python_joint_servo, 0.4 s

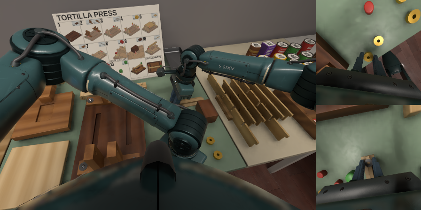R joints 76 23 -92 76 -92 72 -51, 512 -64 25, -4 21 -98, 98 22 0, 23. L joints 87 0 -109 113 79 -74 76, 256 -55 40, 1 1 -100, -64 -77 -1, 27. Torso joints 383. Base. Head 0 51. Camera 105 0 505, 63 0 -78, 0 -100 0
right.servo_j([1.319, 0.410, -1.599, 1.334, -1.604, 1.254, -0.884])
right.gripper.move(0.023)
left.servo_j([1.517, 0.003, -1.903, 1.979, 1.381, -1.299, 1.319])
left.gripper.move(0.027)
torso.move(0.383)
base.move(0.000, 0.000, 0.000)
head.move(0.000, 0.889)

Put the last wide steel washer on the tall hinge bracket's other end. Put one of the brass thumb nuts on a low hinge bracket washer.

right.servo_j([1.330, 0.415, -1.594, 1.348, -1.599, 1.265, -0.876])
right.gripper.move(0.000)
left.servo_j([1.629, 0.262, -1.876, 2.039, 1.485, -1.297, 1.089])
left.gripper.move(0.000)
torso.move(0.381)
